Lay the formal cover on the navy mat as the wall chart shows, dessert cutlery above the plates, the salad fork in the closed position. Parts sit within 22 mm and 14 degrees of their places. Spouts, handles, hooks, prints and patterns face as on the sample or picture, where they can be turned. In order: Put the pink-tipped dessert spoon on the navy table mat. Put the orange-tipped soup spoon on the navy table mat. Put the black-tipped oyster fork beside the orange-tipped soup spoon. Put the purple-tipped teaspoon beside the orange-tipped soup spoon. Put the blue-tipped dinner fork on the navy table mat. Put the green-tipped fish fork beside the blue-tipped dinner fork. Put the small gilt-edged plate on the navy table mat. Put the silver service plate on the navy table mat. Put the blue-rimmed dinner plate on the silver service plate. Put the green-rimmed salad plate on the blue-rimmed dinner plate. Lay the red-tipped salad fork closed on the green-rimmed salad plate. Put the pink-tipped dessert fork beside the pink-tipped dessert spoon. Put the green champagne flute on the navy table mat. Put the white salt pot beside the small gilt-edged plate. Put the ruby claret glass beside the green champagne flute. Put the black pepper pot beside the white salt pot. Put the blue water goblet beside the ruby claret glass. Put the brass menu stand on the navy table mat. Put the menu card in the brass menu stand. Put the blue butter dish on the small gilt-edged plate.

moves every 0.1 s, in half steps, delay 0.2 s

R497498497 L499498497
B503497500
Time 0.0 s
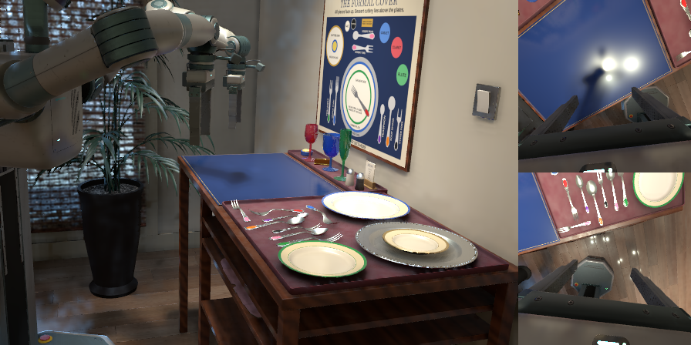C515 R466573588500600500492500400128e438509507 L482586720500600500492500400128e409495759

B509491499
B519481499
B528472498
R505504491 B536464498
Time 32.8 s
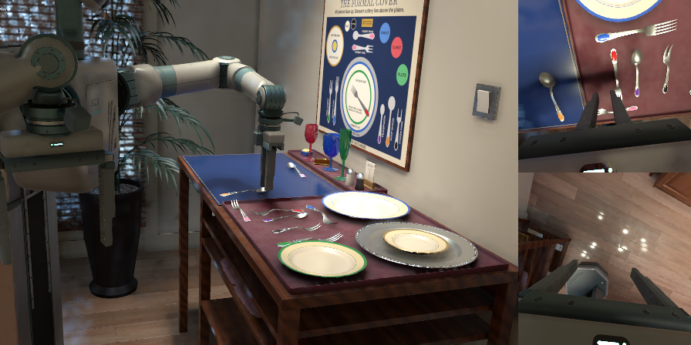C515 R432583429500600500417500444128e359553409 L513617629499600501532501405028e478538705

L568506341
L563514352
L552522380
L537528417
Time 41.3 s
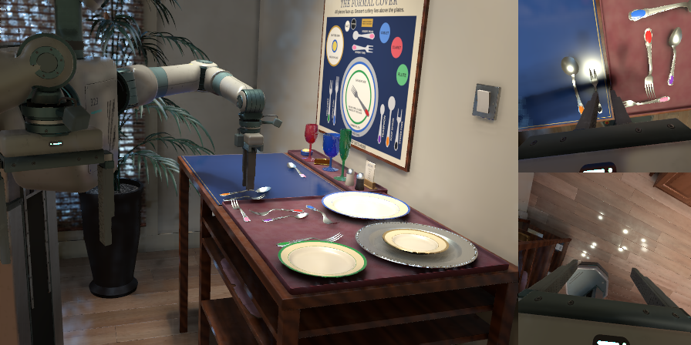C515 R432583429500600500417500444128e359553409 L500620650500600500531500405028e457543722

L589484360e636478378
L586496363498498499500e622486377
L580510371
L564520396
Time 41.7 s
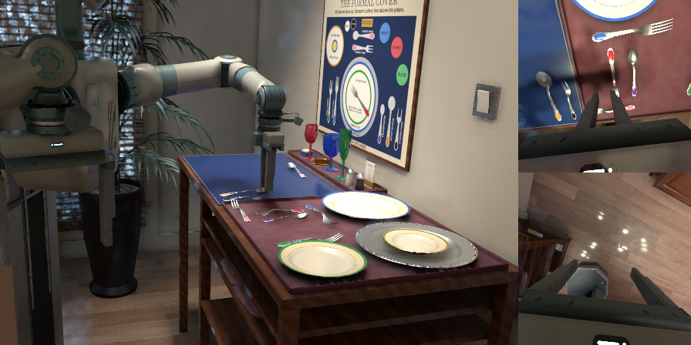C515 R432583429500600500417500444128e359553409 L514617628500600501532501405028e479538704

L544530430
L523528463
L510518486
hold
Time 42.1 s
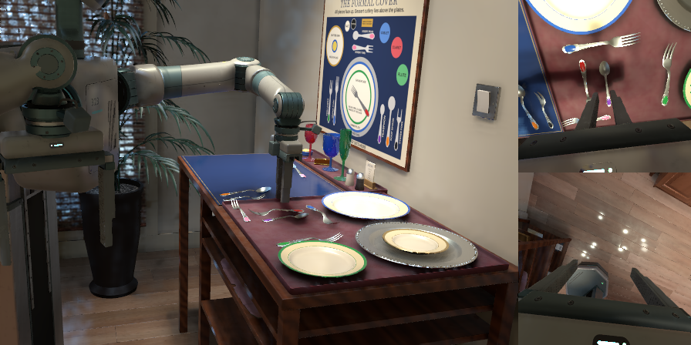C515 R432583429500600500417500444128e358553409 L523621614499600500533501405028e490539691

hold
hold
L499510502
L501520502
L501536504
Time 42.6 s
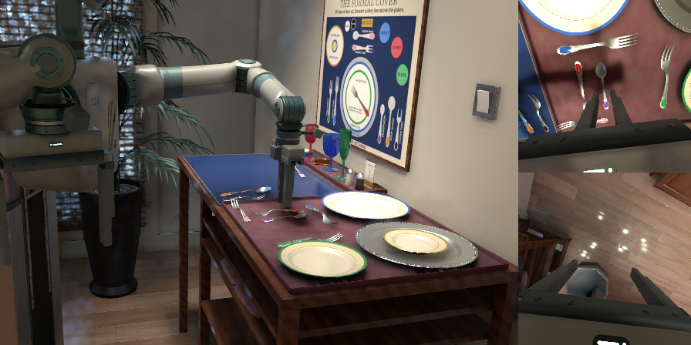C515 R432583429500600500417500444128e358553409 L523622613500600500532500405028e490540691

L501546504500502500500
L499548504
L499540502
L498530501
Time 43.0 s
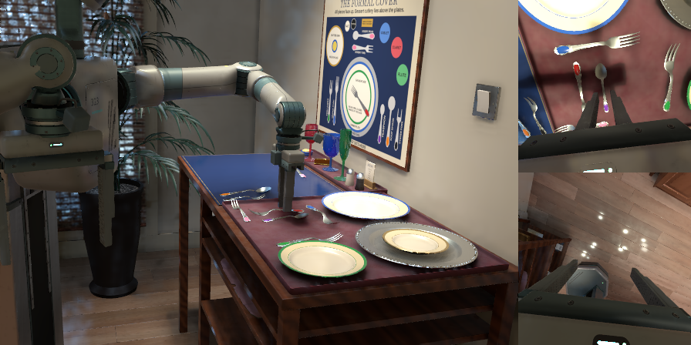C515 R432583429500600500417500444128e358553409 L523628614500600500532500405028e491544690

L498522501
hold
hold
hold
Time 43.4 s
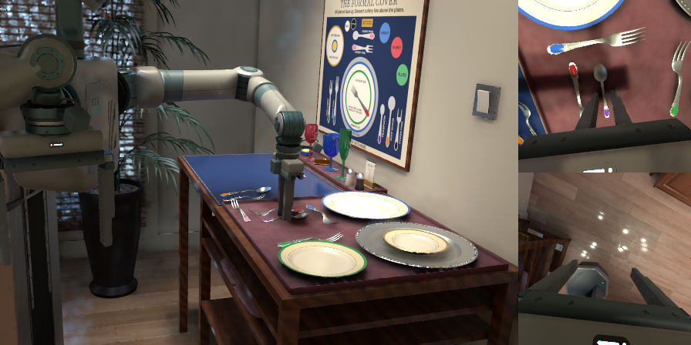C515 R432583429500600500417500444128e358553409 L523633614500600500532500405028e491546690

hold
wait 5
L497498503500500500472
hold
hold
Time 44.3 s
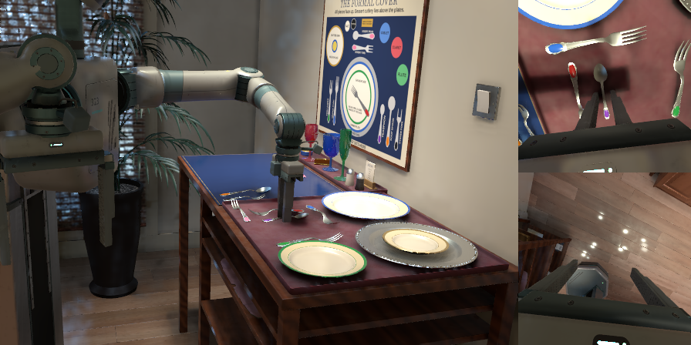C515 R432583429500600500417500444128e358553409 L523633614500600500532500405028e491547690

hold
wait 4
L499492502
L499478502e501482498
L492458512
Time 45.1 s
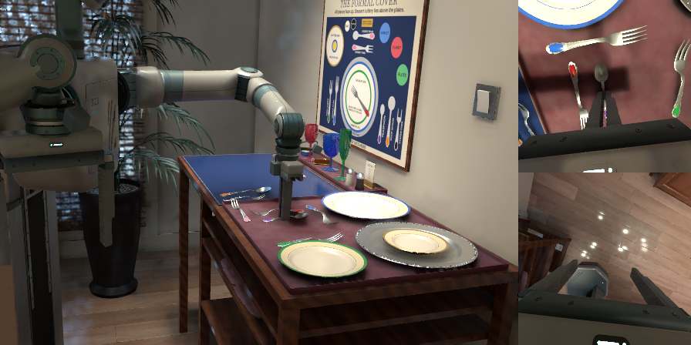C515 R432583429500600500417500444128e358553409 L523633614500600500532500405007e491546690

L482436534
L464426566
L445430603
L429442629
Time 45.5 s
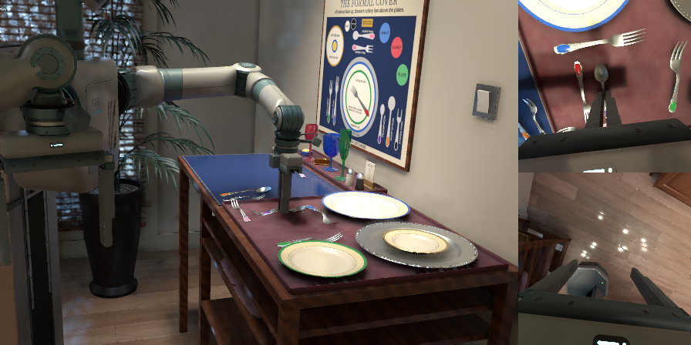C515 R432583429500600500417500444128e359553409 L522627616500600500532500405007e490543692

L420454645e376486624
L416466650
L415476654
L414484656
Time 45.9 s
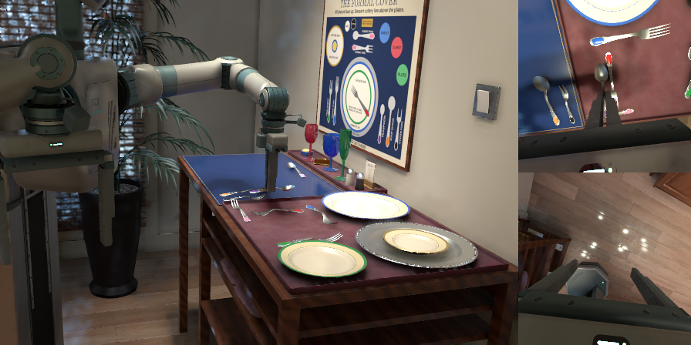C515 R432583429500600500417500444128e359553409 L510617639501600500532499405007e469539714

L412494656
L414506656
L415522652502502501500
L424542638
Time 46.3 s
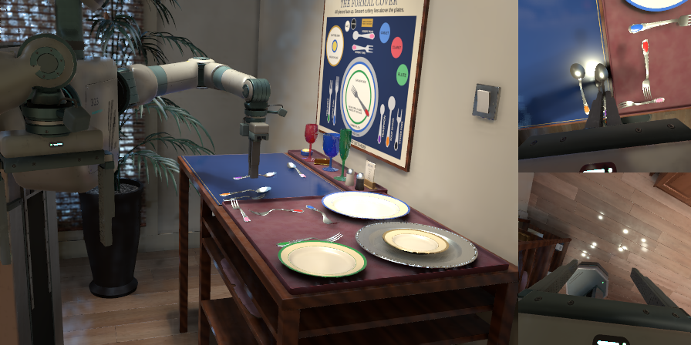C515 R432583429500600500417500444128e359553409 L497615663500600499532499405007e443543730

L435564614
L453574582
L471574548
L485562523
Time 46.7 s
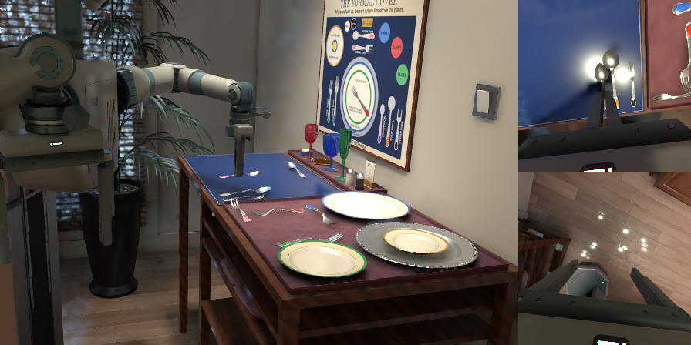C515 R432583429500600500417500444128e359553409 L486624683500600500531500405007e421549737

L493548508
L497530503
L498516501
hold
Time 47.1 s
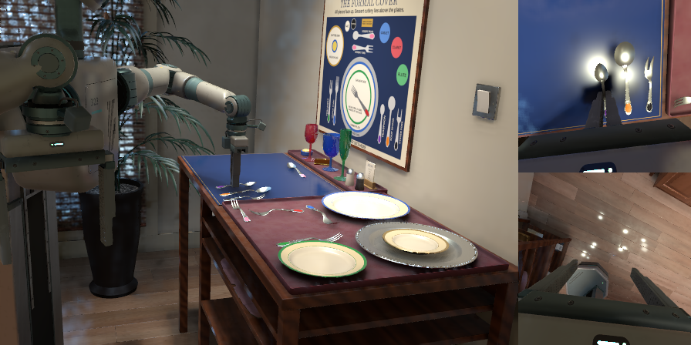C515 R432583429500600500417500444128e359553409 L485633686500600500531500405007e419550737

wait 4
L498498499
hold
hold
L498498499500500500521
hold
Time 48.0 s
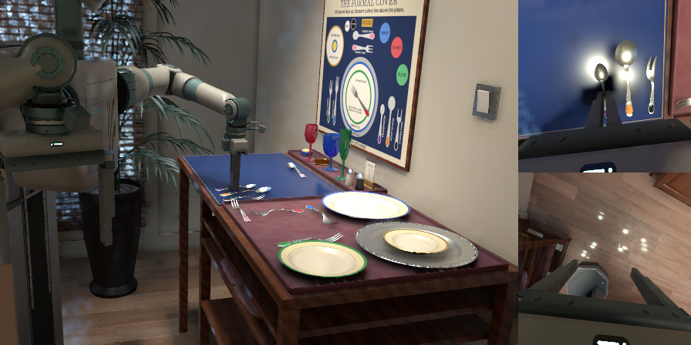C515 R432583429500600500417500444128e359553409 L485634686500600500531500405007e419550737

hold
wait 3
L500492500
L500480500
L506462495
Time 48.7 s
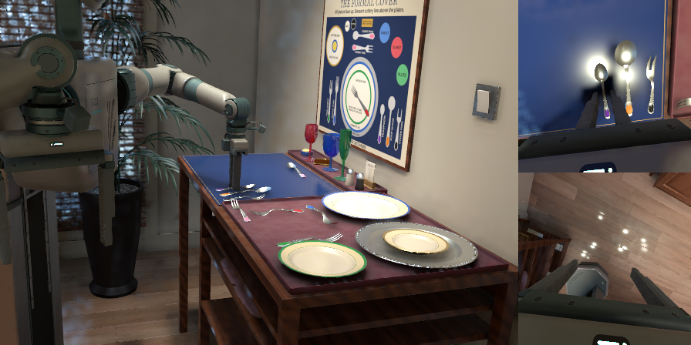C515 R432583429500600500417500444128e359553409 L485634686500600500531500405028e419550737

L515444486500504500500
L535436465498514499500
L561436441500530500500
L580448421500546500500e618470466
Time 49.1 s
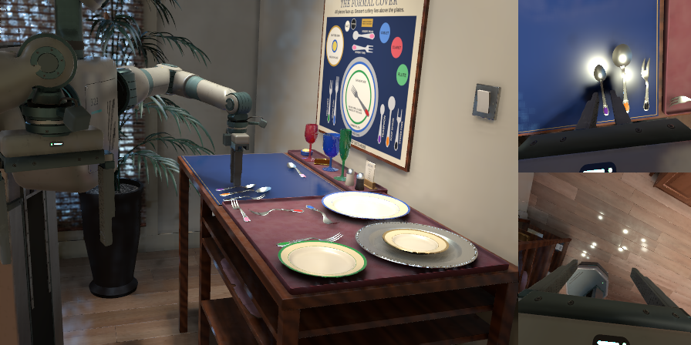C515 R432583429500600500417500444128e359553409 L487626684500600500529500404028e421549736

L593458413500562500500e633466458
L596470409500572500500e633464452
L596476409500578500500e632470443
L596482409501580498500e627472435
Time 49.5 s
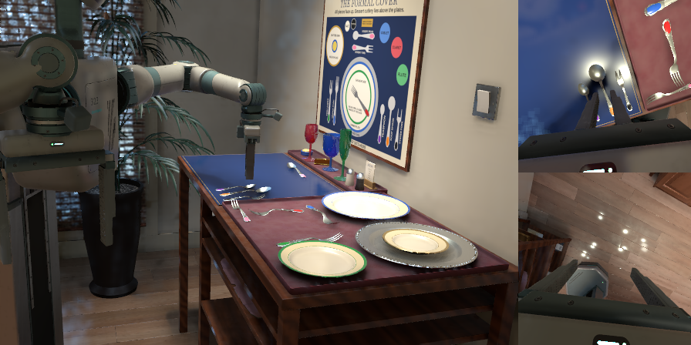C515 R432583429500600500417500444128e359553409 L501619671500600500499500400028e441544731

L596488407501580498500e623478430
L596492407499580498500e616476424
L596494407498580499500e611484420
L596494409500580500500e607486415
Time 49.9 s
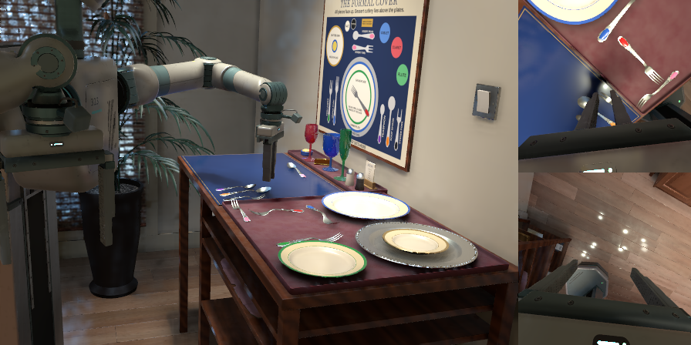C515 R432583429500600500417500444128e359553409 L514617658500600500462500408028e456541723

L596494407501580498500e601494411
L598498408499580498500e597494406
L599502404499578498500
L599508406499568498500
